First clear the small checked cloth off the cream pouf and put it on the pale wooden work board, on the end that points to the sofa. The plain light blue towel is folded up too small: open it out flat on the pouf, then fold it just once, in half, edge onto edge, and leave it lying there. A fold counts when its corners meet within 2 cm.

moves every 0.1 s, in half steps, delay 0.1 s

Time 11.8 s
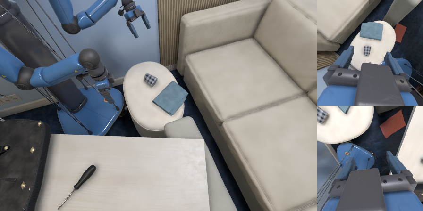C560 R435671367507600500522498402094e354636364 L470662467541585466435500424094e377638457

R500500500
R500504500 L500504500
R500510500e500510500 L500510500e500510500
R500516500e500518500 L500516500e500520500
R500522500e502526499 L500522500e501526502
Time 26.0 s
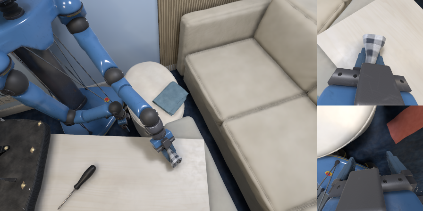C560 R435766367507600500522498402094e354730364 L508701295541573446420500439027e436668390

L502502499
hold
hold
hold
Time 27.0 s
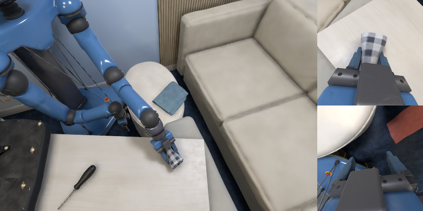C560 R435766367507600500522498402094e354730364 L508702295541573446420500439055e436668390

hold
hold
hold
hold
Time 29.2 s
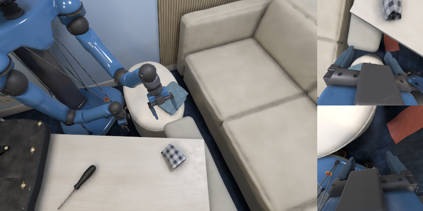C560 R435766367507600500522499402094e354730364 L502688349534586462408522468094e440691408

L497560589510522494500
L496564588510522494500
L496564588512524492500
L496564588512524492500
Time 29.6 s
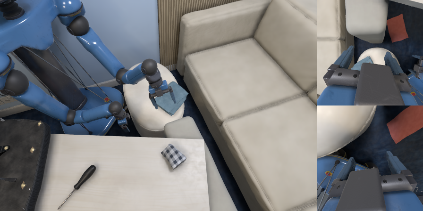C560 R435766367507600500522499402094e354730364 L501701368532587463405529486094e437704421

L495562586512522492500
L495562586512522492500
L495562586510524494500
L495564583512522495500
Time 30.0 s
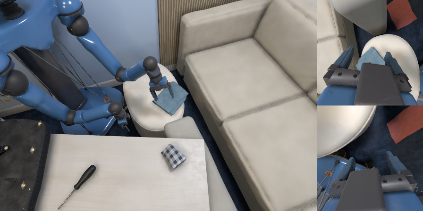C560 R435766367507600500522499402094e354730364 L500715387531589465407535506094e430715434

L494566576513522497500
L492570570514522498500
L490572569516522500500
L489574567517522501500
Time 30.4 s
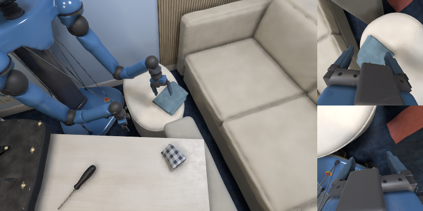C560 R435766367507600500522499402094e354730364 L499730404527591469410535526094e423722445

L488574563518522503500
L490574562520522502500
L490572562518522503500
L488570560518522503500
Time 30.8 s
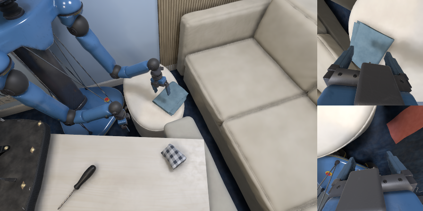C560 R435766367507600500522498402094e354730364 L496747418521595478416529546094e416726450

L490560550515518503500
L494548542511514501500
L496532530508510501500
L497522518506506500500
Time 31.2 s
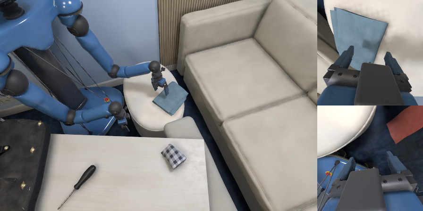C560 R435766367507600500522498402094e354730364 L495759429516597485422522559094e411728454

L498508507
L498502501
L500498500502500499500
hold
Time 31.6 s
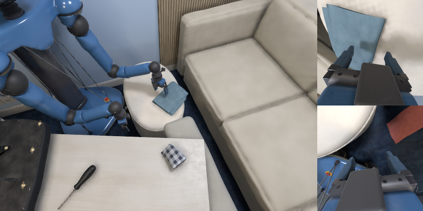C560 R435766367507600500522498402094e354730364 L494761431516598486423521561094e410728454

hold
L500504500500500500460
L500510500500500500460
L498516501500500500460
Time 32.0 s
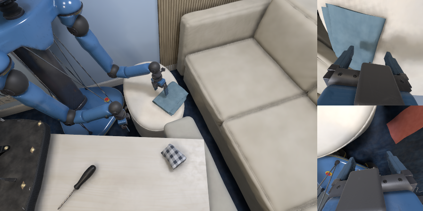C560 R435766367507600500522498402094e354730364 L494762431517598487424521561094e410728454

L498522501500500500460
L497526500499500498471
L499526498
L500526500
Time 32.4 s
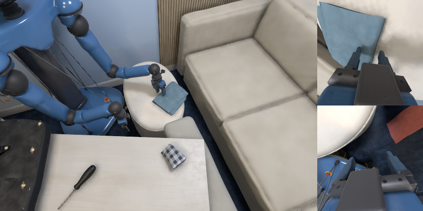C560 R435766367507600500522498402094e354730364 L494767431517598486424522561048e408729455

L500524500
L500518500
L500512500
hold
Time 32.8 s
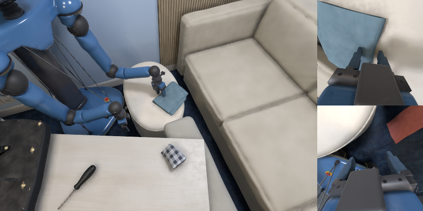C560 R435765367507600500522498402094e354730364 L494771431518597486424522561048e407729455

L498506501
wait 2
L498506501500500503460
L498506501500500503460
L498506501501500502460
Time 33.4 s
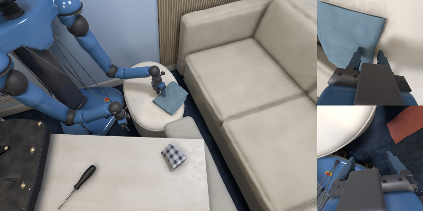C560 R435765367507600500522498402094e354730364 L494771431518597486424523561048e407729455

hold
hold
L496508501503498503462
hold
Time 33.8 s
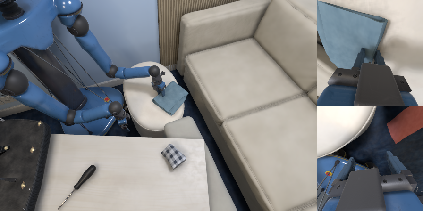C560 R435765367507600500522498402094e354730364 L495771430519597485424524561024e407729455

L496510501501500504500
hold
L498510501
L496508501
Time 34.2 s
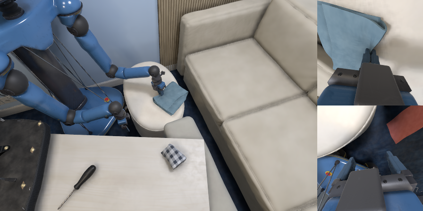C560 R435765367507600500522498402094e354730364 L494771431518597486424523561007e407729455

L489504502
L477498504
L460490505500498503500
L444488508
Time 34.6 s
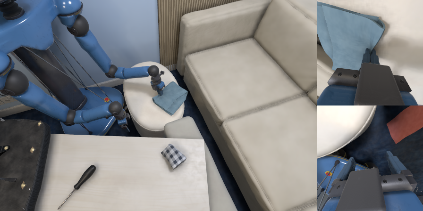C560 R435766367507600500522498402094e354730364 L492770431518597486424522561006e405730455

L432492513500496503500
L427496513
L424500513498496501500
L422500514498496501500
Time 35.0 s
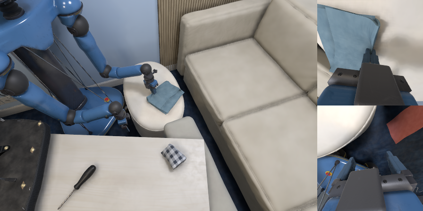C560 R435765367507600500522498402094e354730364 L478768434517598486423522559005e393732458

L424500515500496503500
L430502513500496503500
L438506511
L450506509500498500500
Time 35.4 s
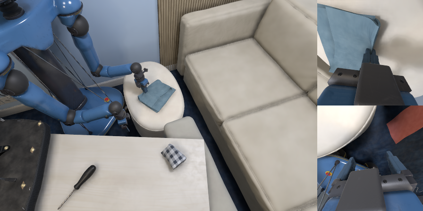C560 R435765367507600500522498402094e354730364 L462769437517598486421522557005e377732461

L467504507
L484504503
hold
L497500500
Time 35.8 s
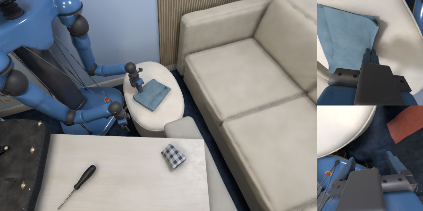C560 R435765367507600500522498402094e354730364 L454770438518597486420522556005e368731463

L498500501
hold
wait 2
L500500500500500503537
hold
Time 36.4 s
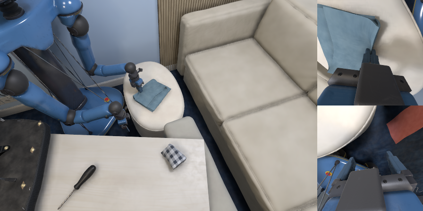C560 R435766367507600500522498402094e354730364 L454770438518597486420522556005e368731463

hold
hold
hold
hold
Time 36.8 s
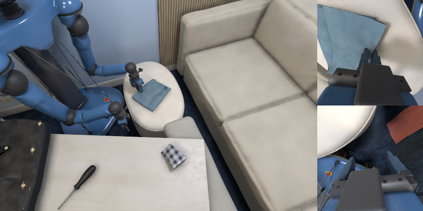C560 R435766367507600500522498402094e354730364 L454770438516598486420521556021e369731463

hold
hold
L500494500499498498500
L500488500499494498500
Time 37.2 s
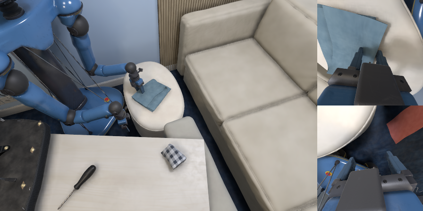C560 R435766367507600500522498402094e354730364 L454770438516598486420521556042e369731463

L502478499500486500500
L503464495498480501500
L505458490496474501500
L508464488496468501500
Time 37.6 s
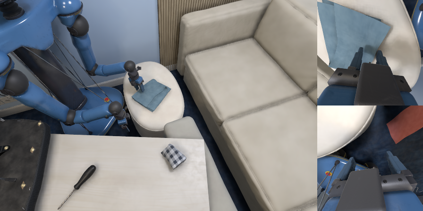C560 R435766367507600500522498402094e354730364 L455764437518597487414522546042e370731463

L510476481496466501500
L513486473496464501500
L514494470496464501500
L514496470495464504500
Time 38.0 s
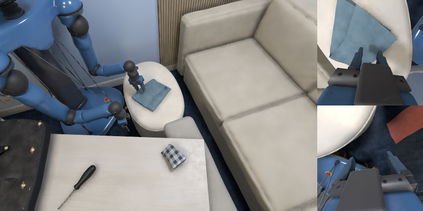C560 R435765367507600500522498402094e354730364 L457759433521597489405523520042e374732463

L512496468494462502500
L512498468496462501500
L514498470496464501500
L514496470496464501500
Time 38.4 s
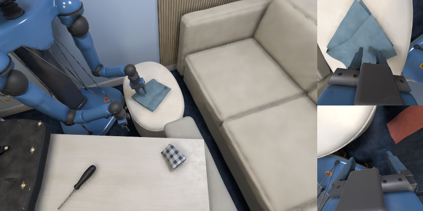C560 R435765367507600500522498402094e354730364 L460758426522597492403522492042e379732462

L512498468496462501500
L512498468494462502500
L514496470494464502500
L514496470496464501500
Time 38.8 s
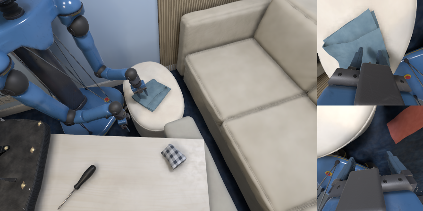C560 R435766367507600500522498402094e354730364 L463758419523597495409520464042e385732459

L512500468496462501500
L512504468496462501500
L511508470496464501500
L511512470496464501500
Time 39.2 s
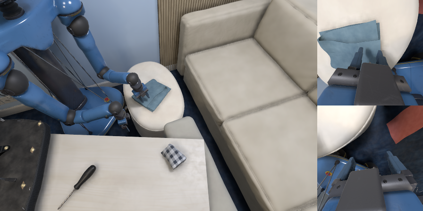C560 R435766367507600500522498402094e354730364 L466758412523597499423518439042e391732455

L508516472496464501500
L509516474496466501500
L507514478496474501500
L505510485496482501500
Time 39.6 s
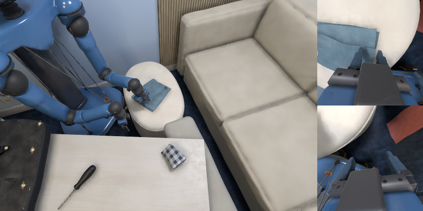C560 R435766367507600500522498402094e354730364 L468762406522597502441515420042e395731451

L502506493497490500500
hold
hold
hold
L496504498502500499500
